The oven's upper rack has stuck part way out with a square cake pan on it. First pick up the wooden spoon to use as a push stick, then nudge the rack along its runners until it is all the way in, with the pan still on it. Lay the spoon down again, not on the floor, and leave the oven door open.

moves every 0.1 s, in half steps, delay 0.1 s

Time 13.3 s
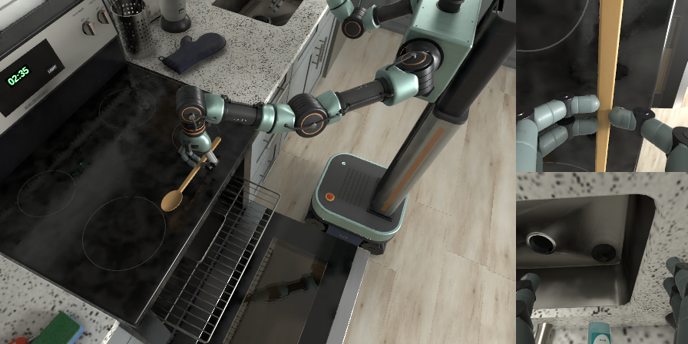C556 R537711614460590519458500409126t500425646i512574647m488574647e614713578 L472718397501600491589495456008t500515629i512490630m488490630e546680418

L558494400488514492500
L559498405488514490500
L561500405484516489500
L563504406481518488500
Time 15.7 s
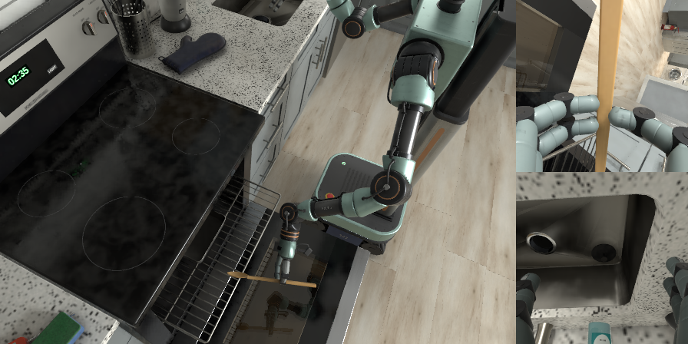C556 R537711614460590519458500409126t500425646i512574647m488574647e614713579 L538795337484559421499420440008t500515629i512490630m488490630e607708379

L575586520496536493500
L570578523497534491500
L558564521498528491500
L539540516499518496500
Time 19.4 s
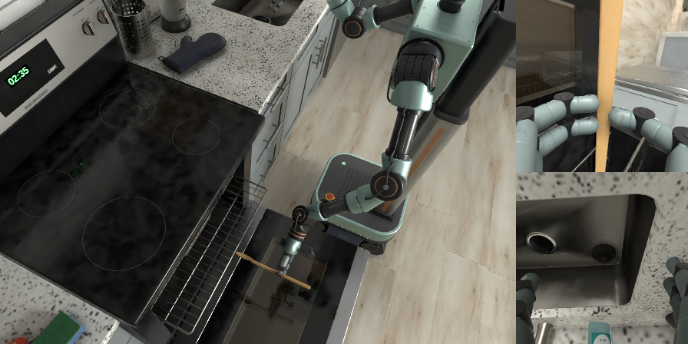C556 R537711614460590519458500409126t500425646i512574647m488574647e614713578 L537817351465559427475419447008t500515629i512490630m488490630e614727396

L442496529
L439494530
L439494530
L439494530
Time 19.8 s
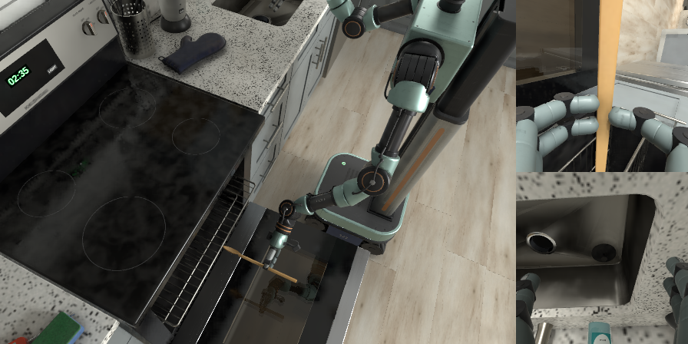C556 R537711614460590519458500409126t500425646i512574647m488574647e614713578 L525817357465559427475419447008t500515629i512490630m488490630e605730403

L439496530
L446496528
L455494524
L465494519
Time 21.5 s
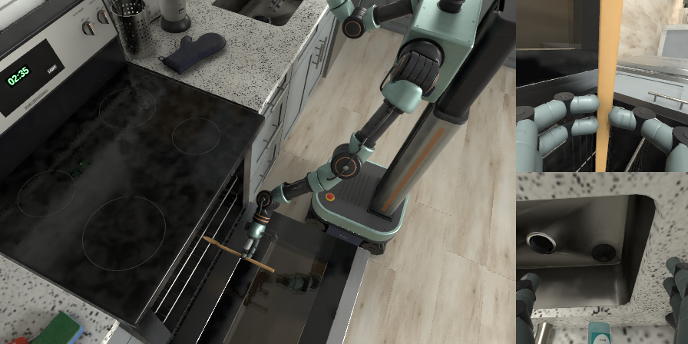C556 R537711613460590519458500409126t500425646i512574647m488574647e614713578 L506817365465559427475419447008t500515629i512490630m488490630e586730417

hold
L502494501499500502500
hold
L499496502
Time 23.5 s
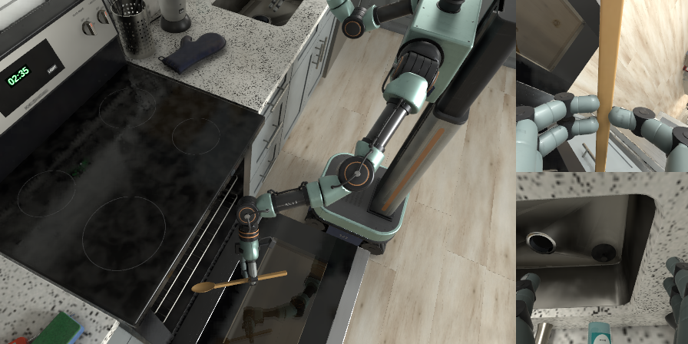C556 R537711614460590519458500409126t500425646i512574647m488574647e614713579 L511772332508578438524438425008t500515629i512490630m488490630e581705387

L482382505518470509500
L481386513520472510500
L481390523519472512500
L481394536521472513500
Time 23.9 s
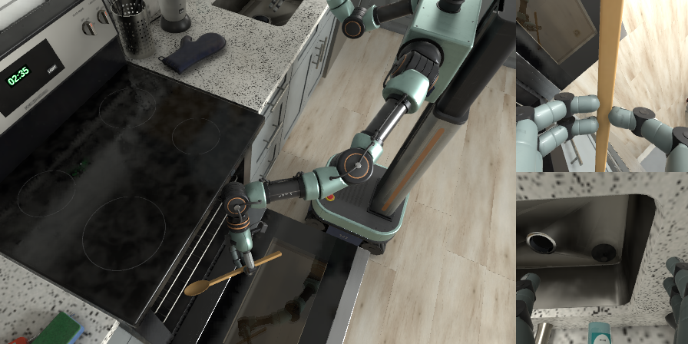C556 R537711614460590519458500409126t500425646i512574647m488574647e614713579 L506748334514587452545451425008t500515629i512490630m488490630e575692384

L479400550521472513500
L473408563523472513500
L467422576523474513500
L463440585521478513500
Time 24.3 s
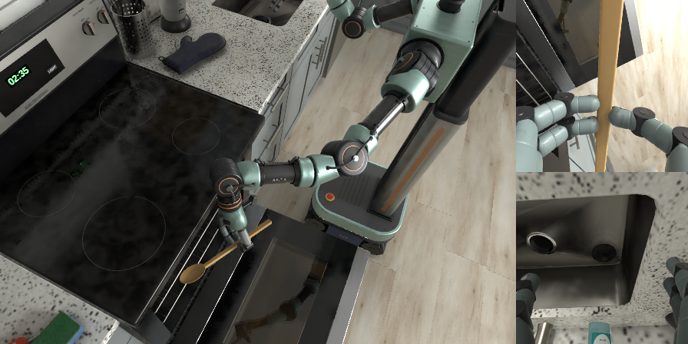C556 R537711614460590519458500409126t500425646i512574647m488574647e614713579 L500728345513595470564469429008t500515629i512490630m488490630e569685386

L458456594519480512500
L455466595517484511500
L453476597514486508500
L452484599512488508500
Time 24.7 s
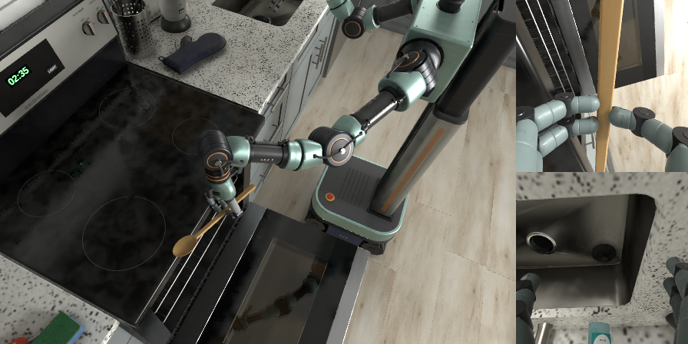C556 R537711614460590519458500409126t500425646i512574647m488574647e614713579 L490720365508599485575484436008t500515629i512490630m488490630e560683394

L452490600510488507500
L454492599508490507500
L457496602508490507500
L459500603507490506500
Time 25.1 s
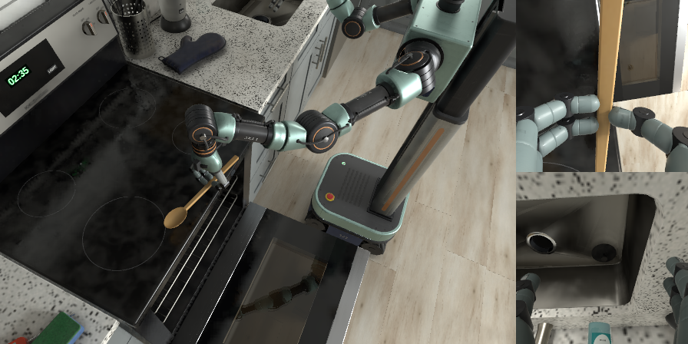C556 R537711614460590519458500409126t500425646i512574647m488574647e614713578 L479718387504600493580492441008t500515629i512490630m488490630e552683407

L459504603504492507500
L463508604505492506500
L466512609505492506500
L469514606505492506500
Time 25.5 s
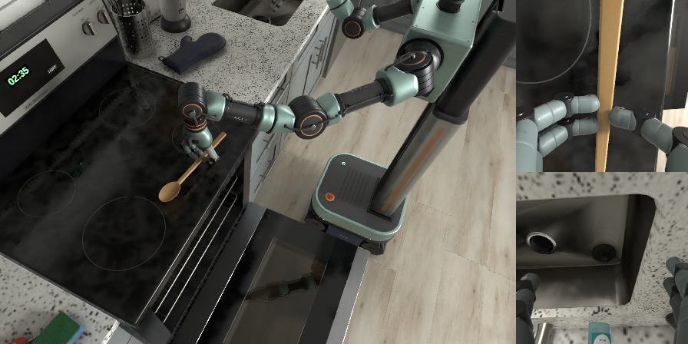C556 R537711614460590519458500409126t500425646i512574647m488574647e614713578 L470720409501600497585497447008t500515629i512490630m488490630e547683419

L476526589503494505500
L485536564503496503500
L496536536
L502526515499498502500
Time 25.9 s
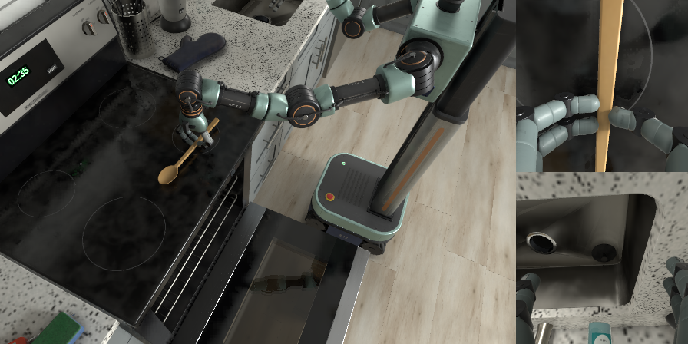C556 R537711614460590519458500409126t500425646i512574647m488574647e614713578 L465727426499600499587501450008t500515629i512490630m488490630e544684430

L503514505
hold
hold
hold
hold
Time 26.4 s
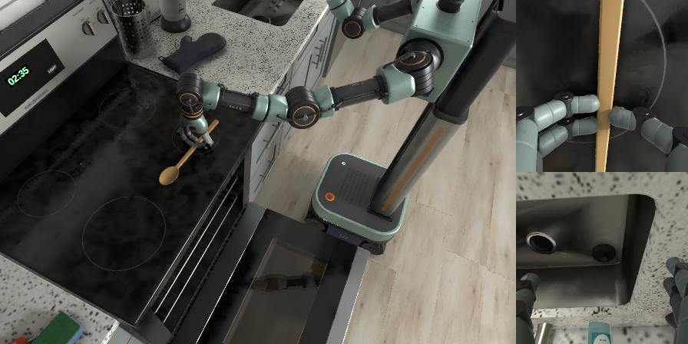C556 R537711614460590519458500409126t500425646i512574647m488574647e614713578 L465730427498600499587501451008t500515629i512490630m488490630e544686431

L506496500
L508496500
hold
hold
hold
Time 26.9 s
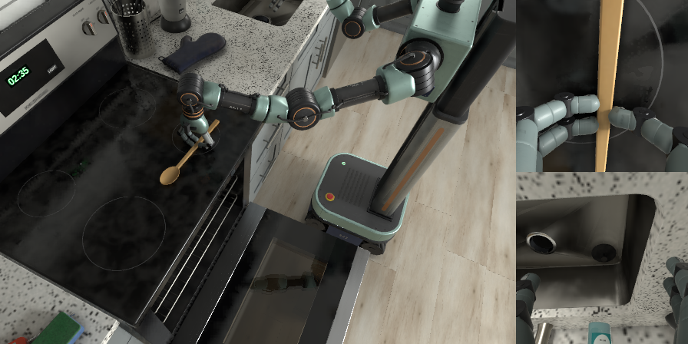C556 R537711614460590519458500409126t500425646i512574647m488574647e614713578 L465730427498600499587501451008t500515629i512490630m488490630e545687431

Lt500489494i500509495m500510494
Lt500497499i500503499m500503499
Lt500501500i500499500m500499500
Lt500502500i500497500m500497500
Lt500503499i500496499m500496499
Lt500505500i500494500m500493500
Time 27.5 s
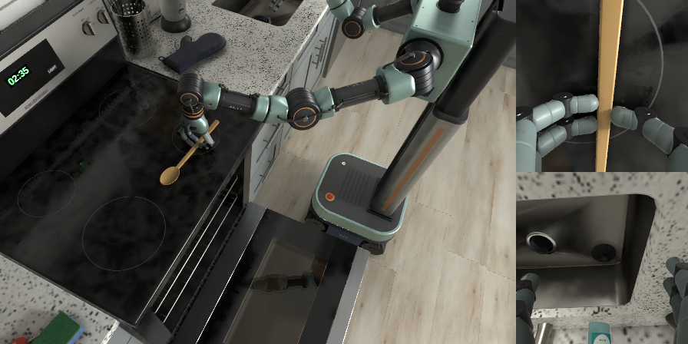C556 R537711614460590519458500409126t500425646i512574647m488574647e614713578 L465729427498600499587501451011t500517630i512488631m488488631e545687431

Lt500507500i500492500m500492500
Lt500504500
hold
hold
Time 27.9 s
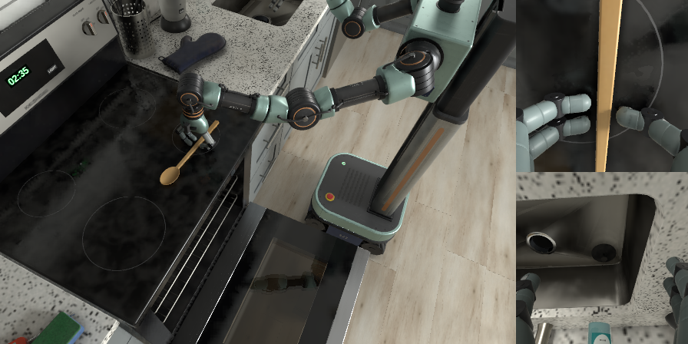C556 R537711614460590519458500409126t500425646i512574647m488574647e614713578 L465729427498600499587501451025t500522629i512481630m488481630e545687431

L504492501502498499500
L499474498507496498500
L495452496511492497500t500505500i500495500m500494500
L492432493514492502500t500510501i500490500m500490500
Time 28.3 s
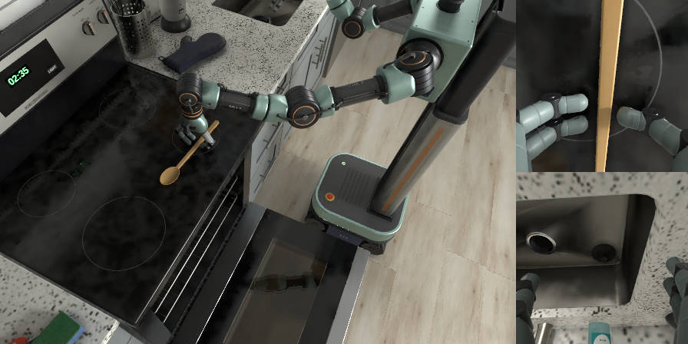C556 R537711614460590519458500409126t500425646i512574647m488574647e614713578 L465727427499600501588501452026t500523629i512479630m488479630e544684431

L489420488513492506500t500509501
L487416481509492511500m500494500
L487422480507494512500
L491438481505494512500
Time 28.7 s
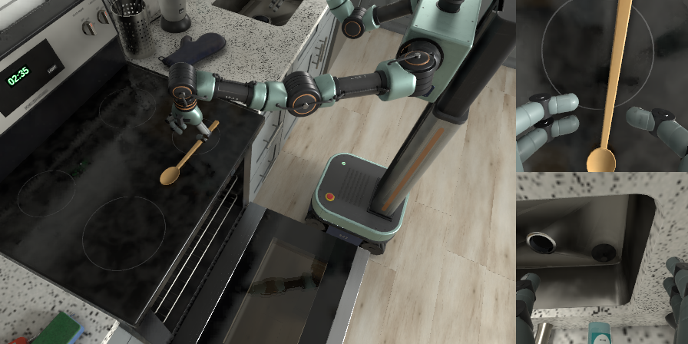C556 R537711614460590519458500409126t500425646i512574647m488574647e614713578 L461712425495599510590508458044t500531630i512470630m488470631e542671429

L498458487502496507500
L502480494
L502492499499500502500
hold
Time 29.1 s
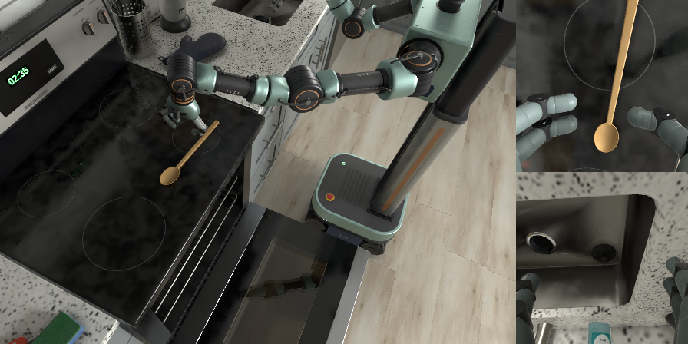C556 R537711614460590519458500409126t500425646i512574647m488574647e614713578 L459703421490599512591514460046t500532630i512469630m488469631e542665428

hold
hold
hold
hold
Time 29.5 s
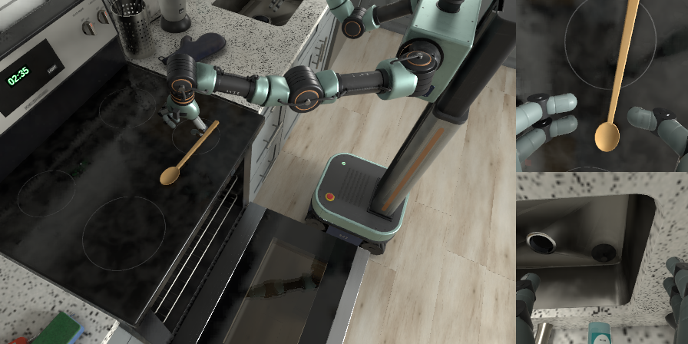C556 R537711614460590519458500409126t500425646i512574647m488574647e614713578 L459703421489599512591515460046t500532630i512469630m488469631e542665428

hold
hold
hold
hold
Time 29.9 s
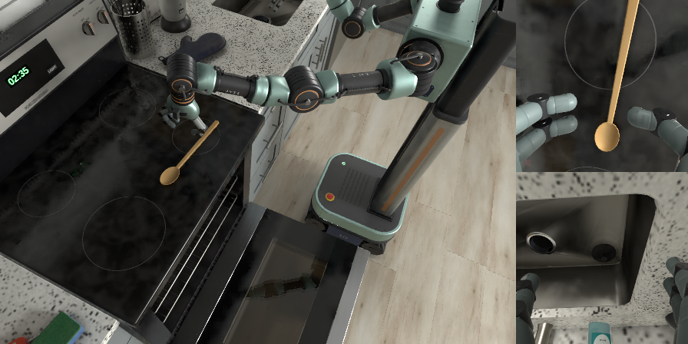C556 R537711614460590519458500409126t500425646i512574647m488574647e614713578 L459703421489599512591515460046t500532630i512469630m488469631e542665428

hold
hold
hold
hold
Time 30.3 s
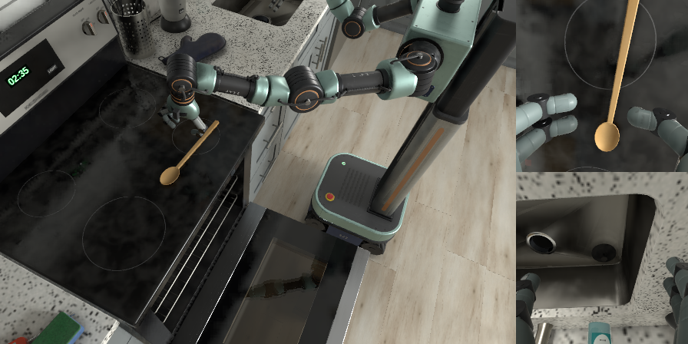C556 R537711614460590519458500409126t500425646i512574647m488574647e614713578 L459703421489599512591515460046t500532630i512469630m488469631e542665428

done
